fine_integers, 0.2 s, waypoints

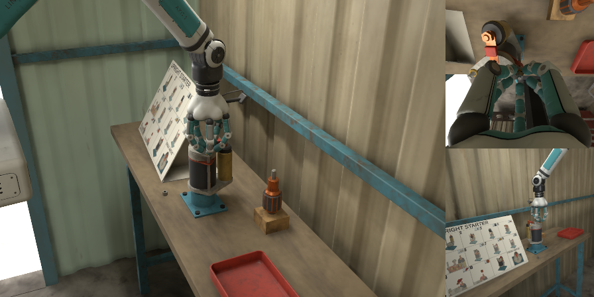R 619 157 208, 0 0 -100, -85 -53 0, 26, tips 0 -21 146, 20 -7 146, 12 17 146, -12 17 146, -20 -7 146. Camera 133 -825 757, 42 78 -45, 88 -47 0
61908,15664,20766,-27460,15191,34,2592,0,-2098,14650,2005,-662,14616,1213,1696,14622,-1225,1712,14627,-2014,-664,14637

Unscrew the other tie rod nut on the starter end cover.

61893,15672,20420,-26854,16265,38,1487,0,-1407,14657,1520,-448,14628,1008,1293,14627,-864,1223,14642,-1424,-512,14649
